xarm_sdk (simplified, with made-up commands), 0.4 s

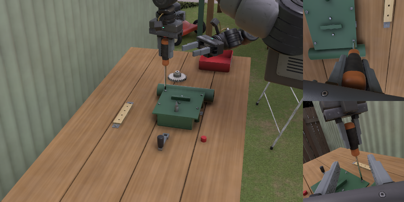R 500 -125 192, 40 92 0, 92 -40 0, 54. L 545 -24 205, 0 -3 -100, 100 2 0, 29. Base. Camera -101 1060 721, 48 -73 -49, -84 -54 -1
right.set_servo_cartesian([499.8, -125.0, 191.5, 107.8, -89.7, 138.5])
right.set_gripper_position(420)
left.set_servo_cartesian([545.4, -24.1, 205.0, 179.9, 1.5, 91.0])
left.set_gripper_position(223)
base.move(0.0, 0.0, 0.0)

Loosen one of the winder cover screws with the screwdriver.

right.set_servo_cartesian([499.6, -124.6, 191.4, 110.5, -89.7, 135.8])
left.set_servo_cartesian([544.3, -23.7, 206.1, 180.0, 1.6, 38.6])
left.set_gripper_position(3)
base.move(-0.1, 0.0, 0.0)
